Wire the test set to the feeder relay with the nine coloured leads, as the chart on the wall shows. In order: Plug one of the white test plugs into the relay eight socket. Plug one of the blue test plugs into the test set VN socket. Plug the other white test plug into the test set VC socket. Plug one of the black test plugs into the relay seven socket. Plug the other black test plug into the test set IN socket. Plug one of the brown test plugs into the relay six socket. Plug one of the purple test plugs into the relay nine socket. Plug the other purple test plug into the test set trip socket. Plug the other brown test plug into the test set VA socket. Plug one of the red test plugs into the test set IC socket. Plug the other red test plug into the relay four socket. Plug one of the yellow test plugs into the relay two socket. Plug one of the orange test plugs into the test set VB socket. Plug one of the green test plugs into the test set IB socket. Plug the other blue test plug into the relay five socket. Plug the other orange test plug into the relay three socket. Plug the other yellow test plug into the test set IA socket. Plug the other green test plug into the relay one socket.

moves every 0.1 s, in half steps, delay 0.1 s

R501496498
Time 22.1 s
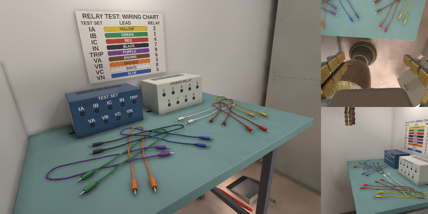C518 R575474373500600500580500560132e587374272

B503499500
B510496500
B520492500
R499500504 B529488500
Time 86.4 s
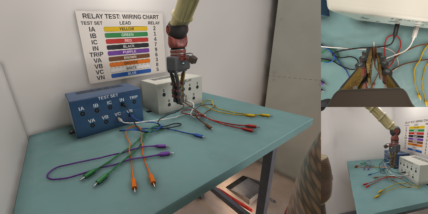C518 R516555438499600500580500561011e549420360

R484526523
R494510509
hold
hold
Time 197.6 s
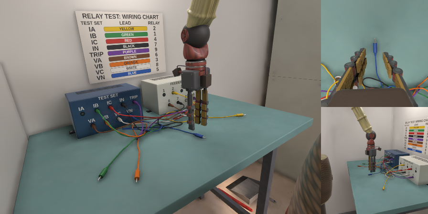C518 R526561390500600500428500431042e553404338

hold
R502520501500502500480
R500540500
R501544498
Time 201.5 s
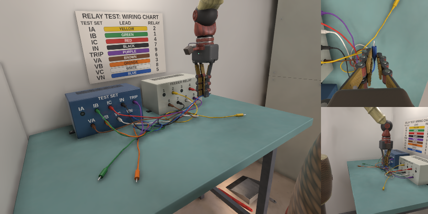C518 R541544424499600499562500421011e563404348

R524480560502422501500
R524484558500422500500
R522486559500422500500
R521490561502422499500
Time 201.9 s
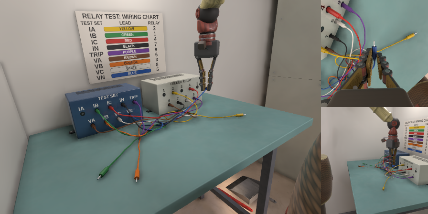C518 R546541437499600499593500464010e566408354

R519492563502422499500
R519496563502422501500
R517502570500424500500
R515512576500430500500
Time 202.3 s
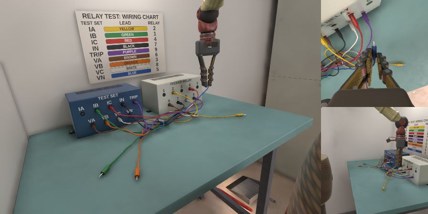C518 R550540449500600499599500517010e567414361

R508524574502450499500
R500534562502472499500
R496530540502488501500
R493520519
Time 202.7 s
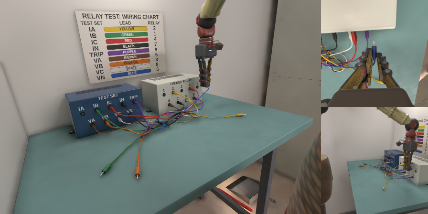C518 R553545464501600499586500551010e567426372

R497506505
hold
hold
hold
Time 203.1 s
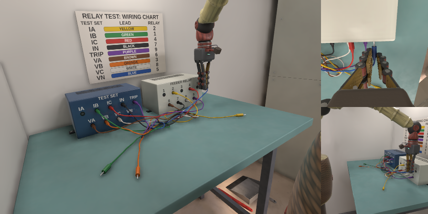C518 R552548467500600499585500553011e567430374

hold
hold
hold
R497494495
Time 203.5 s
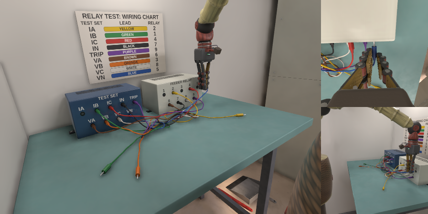C518 R552549467500600499585500552011e567431374

hold
hold
hold
R498496499500498500500
R495498505501496498500
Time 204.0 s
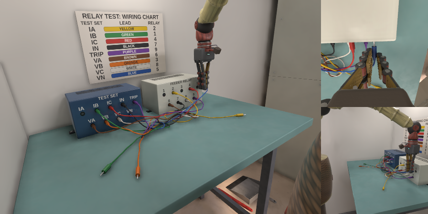C518 R551548467500600499585500552011e567430374

R494498507
R494496507
R494494507502500501500
R492494508
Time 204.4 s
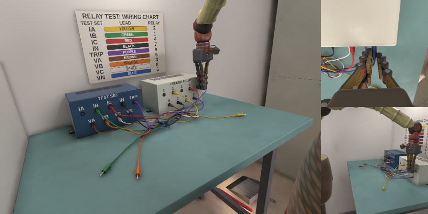C518 R551549469501600499584500554011e566432375

R491494510
R490492514504500501500
R490492514506500502500
R490490514
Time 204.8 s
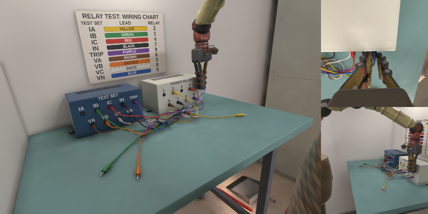C518 R549549471501600499584500554011e565434376

R490490516505500503500
R490488516505500503500
R491488512
R491488510
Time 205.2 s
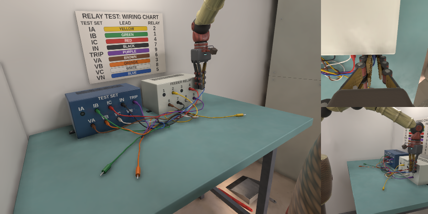C518 R549549472500600500584500554011e565435377

R495490505504500501500
R501492498500500500500
R502494494
R503494490498500499500
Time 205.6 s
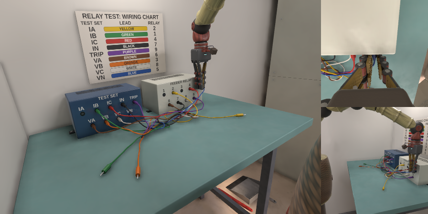C518 R549549472500600500584500554011e565435377

hold
hold
hold
R502494494500500500500
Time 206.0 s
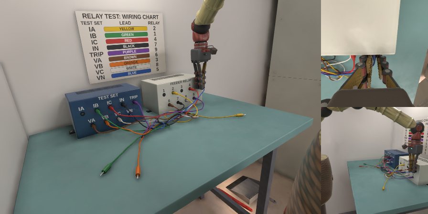C518 R549549472500600499584500554011e565434377

hold
hold
hold
R502494494500500500511
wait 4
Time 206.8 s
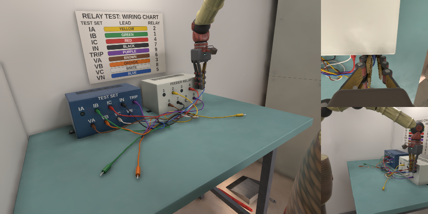C518 R549549472500600499584500554011e565434376

hold
hold
hold
R500492494
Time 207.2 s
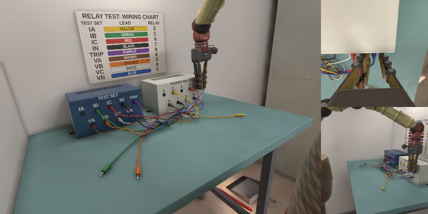C518 R549548471500600499584500554022e566435377

R502476486
R498460468500498500520
R483452438500492500500
R465458410500482500500
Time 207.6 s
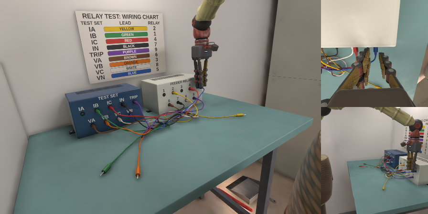C518 R549544468500600499584500554022e566431374

R449470392501466498500
R443486384501448498500
R439498385500434500500
R442504390498426501500
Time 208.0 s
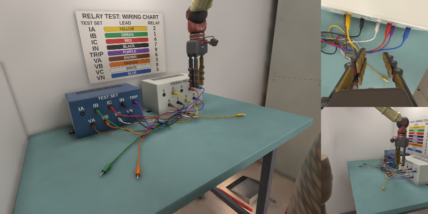C518 R538540447501600500566499575042e562415361

R443506392498422501500
R443508392498422499500
R439510391498422499500
R439514391498422499500
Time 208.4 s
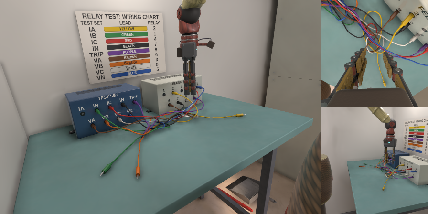C518 R527542426501600501519499598042e557407349

R439516393498422501500
R440516396498422501500
R442518396498422501500
R442518396499422502500
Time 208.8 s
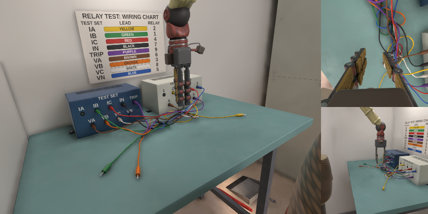C518 R514545405501600500465500594042e551402339

R440520396499422502500
R440520398498422501500
R442522396498424499500
R442524398498424501500
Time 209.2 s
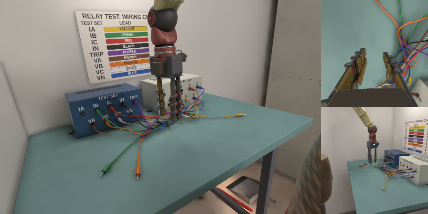C518 R501550385501600501422500562042e544400330

R440524398498422501500
R438526395498426501500
R437528393498438501500
R442530398498454501500
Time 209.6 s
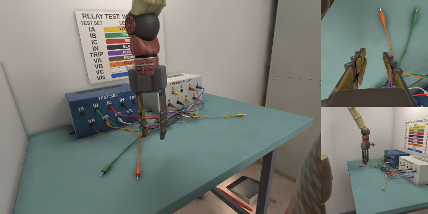C518 R488556364501600501401501515042e536401322

R451526417498472501500
R467520442499486502500
R483512471
R497504489
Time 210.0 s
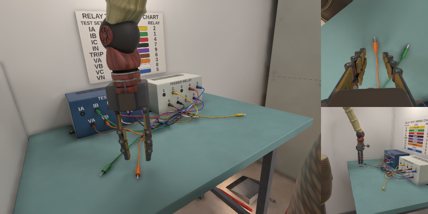C518 R479560350501600501400501497042e528404316

hold
hold
hold
hold
R502498501
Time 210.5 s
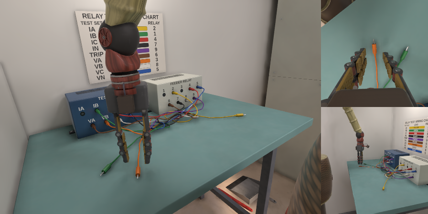C518 R479561348500600500400500497042e528404316

R503498503
hold
hold
hold
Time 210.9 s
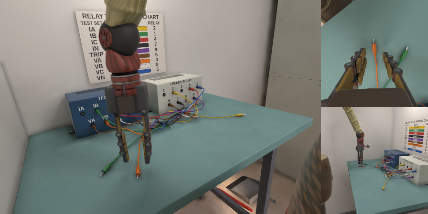C518 R479562349500600500400500497042e528404316

R502518501499496502480
R502540501499492502500
R504544501498492499500
R502530501
R502514501
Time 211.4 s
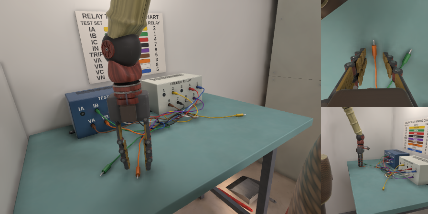C518 R479568349500600500400500493040e525408318

R505510497
hold
R504502499
hold
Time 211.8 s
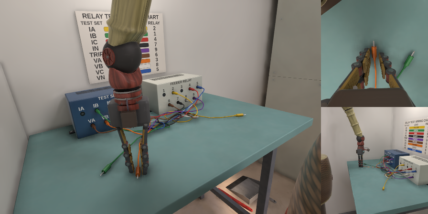C518 R478570349500600500400500493022e523410319

R502502499500500500490
R502502499500500500490
R502502499500500500490
hold
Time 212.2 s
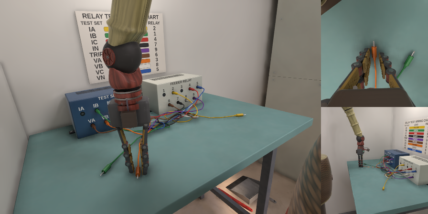C518 R478570349500600500400500493022e523410319

hold
R506500500500500500484
hold
hold
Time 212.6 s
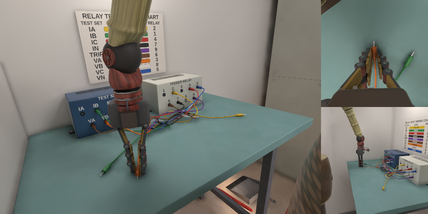C518 R478571349500600500400500493012e523410319

R504500499
hold
hold
hold
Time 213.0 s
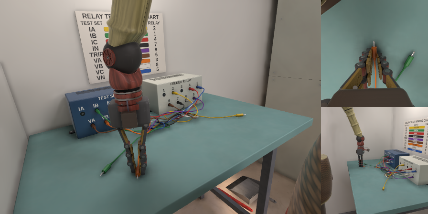C518 R478571349500600500400500492011e523410319

hold
hold
R505474503500502500500
R510446509500506500500
R521412532500520500500
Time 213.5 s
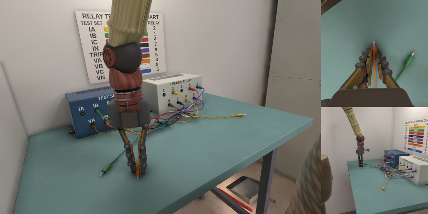C518 R479570349500600500400500493011e524410319

R536402553500538500500
R546410576500558500500
R552430586500572500500
R555448591499580498500
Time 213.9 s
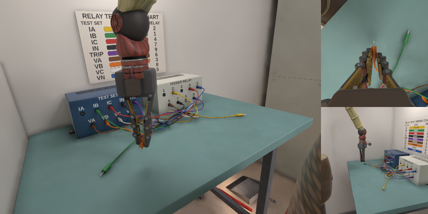C518 R484553358499600500401499516011e535399318

R553456592501582498500
R555464593501584498500
R556468595502582499500
R558472596501582498500
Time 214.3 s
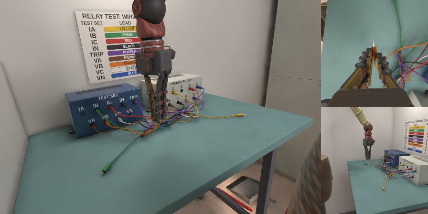C518 R495544377499600500425500566011e543397323

R558476596501582498500
R555478599501582498500
R555482599502582499500
R555486599502582499500
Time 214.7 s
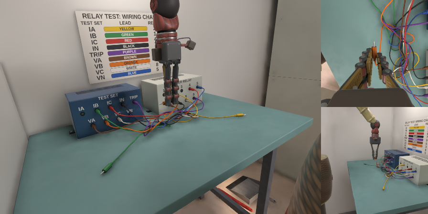C518 R506539396500600499472501596011e549398331

R553488598502582499500
R554492596501582498500
R551494598501582498500
R549500599501582498500
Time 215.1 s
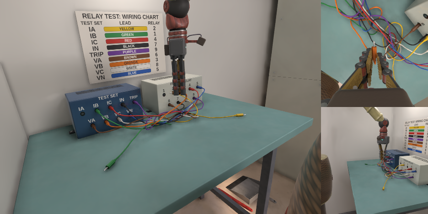C518 R515538413500600499521501598011e553402341

R546504603501580498500
R544516610502572499500
R541526614502560499500
R528536598502538499500
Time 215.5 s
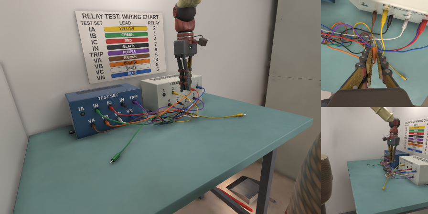C518 R526539437500600498574501567011e556411355

R514538574502518501500
R502530542504506501500
R495518519
R495506505
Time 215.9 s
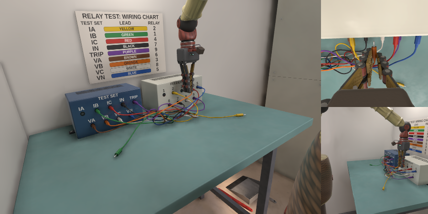C518 R530547453500600498585501552011e556423366

hold
hold
hold
hold
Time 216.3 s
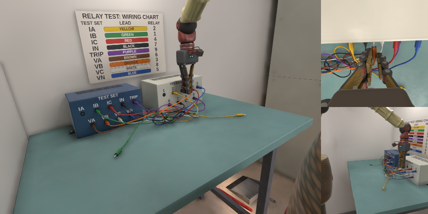C518 R529549454500600499585500552011e556424367

hold
R498496493
hold
hold
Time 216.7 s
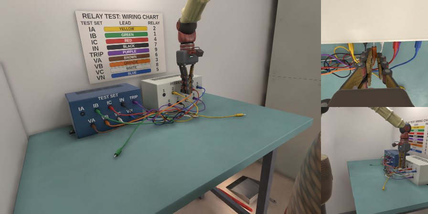C518 R529549454500600499585501552011e556424367

hold
R497496503501498498500
R494496507
R494494509
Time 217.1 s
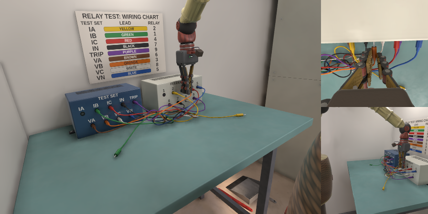C518 R529549454500600499585500553011e556425367

R494494509
R494492509
R494496509
R491494512
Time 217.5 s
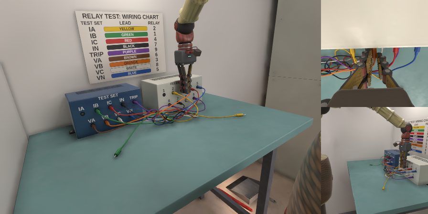C518 R528549456501600499585500553011e555426368

R490494514504500501500
R487494517506500502500
R490492516
R489492518507500504500
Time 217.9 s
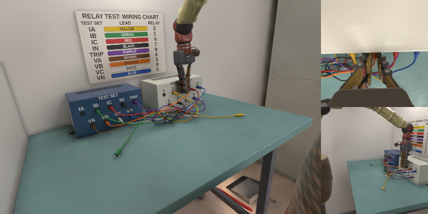C518 R527549458501600499585500553010e554428370

R489490520
R489490520
R490490514
R497492505502500501500
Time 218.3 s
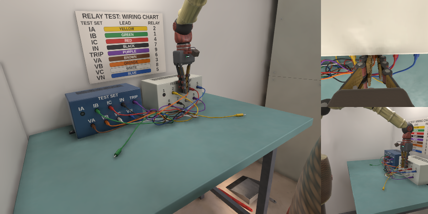C518 R526549459501600499585500553011e554430370

R501494498500500500500
R502494494498500499500
R504496493
hold
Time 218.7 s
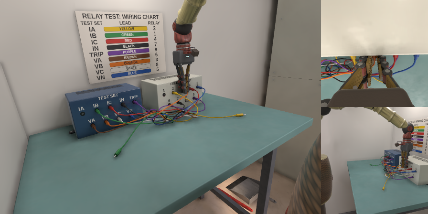C518 R526549459501600499585500553010e554429370

hold
hold
R502496492500500500511
hold
hold
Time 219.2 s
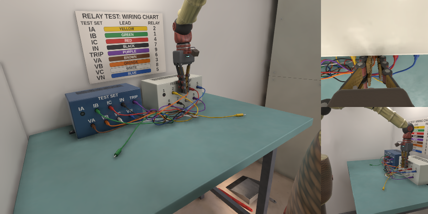C518 R526549459500600499585500553010e554428370

R504496493499500498500
hold
hold
hold
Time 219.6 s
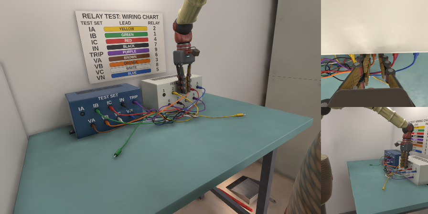C518 R527549458501600498585500553020e554428370

hold
R502486494
R507464487
R523448475502510501520
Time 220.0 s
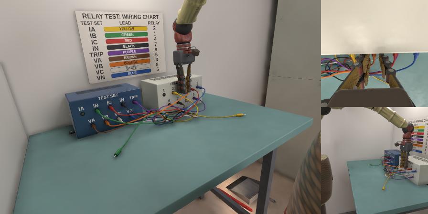C518 R527548458502600498585500553022e554428370

R543444460502526501500
R560458451500544500500
R563476454500562500500
R562494460500572500500
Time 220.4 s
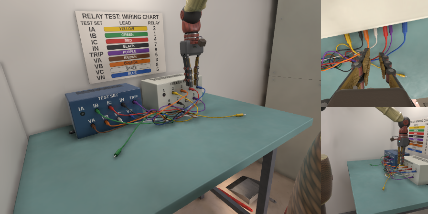C518 R536539451501600499594500534023e559417363

R557504463500576500500
R557508463500576500500
R557514463500576500500
R559514464500576500500
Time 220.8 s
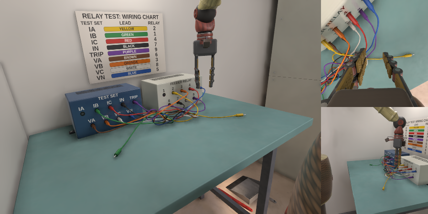C518 R548540444500600499598500482042e565411358

R559518464501576498500
R556520467501576498500
R554524466501576498500
R554526468500576500500
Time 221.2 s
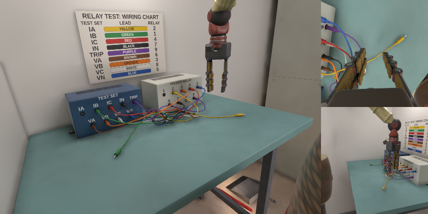C518 R559545437500600500576500435042e571409355

R554528468500576500500
R554532468501576498500
R554538468501574498500
R549542469501564498500
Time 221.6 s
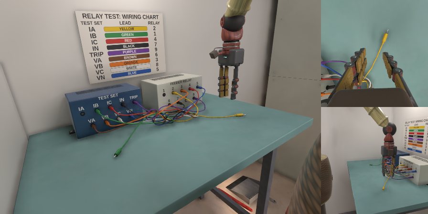C518 R570551431500600500533500406042e576409354

R541544476500548500500
R527536482500528500500
R514526487
R505512495501502498500
